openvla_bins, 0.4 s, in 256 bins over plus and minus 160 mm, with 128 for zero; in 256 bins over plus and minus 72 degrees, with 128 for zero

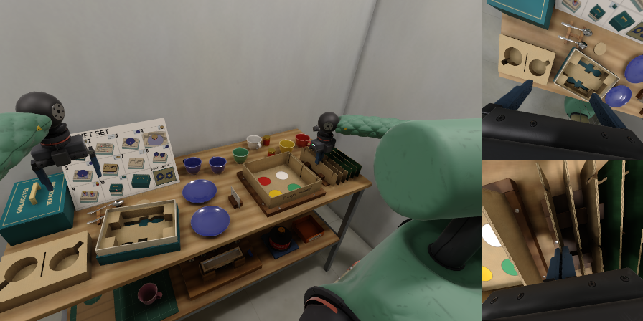R 371 3 1167, -2 81 59, 90 -24 37, 2. L -472 53 689, -2 81 59, 85 -29 44, 110. Base. Camera 755, 2 -81 -59

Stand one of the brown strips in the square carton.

128 89 100 128 128 128 1 128 128 128 128 128 128 255 128 128 128
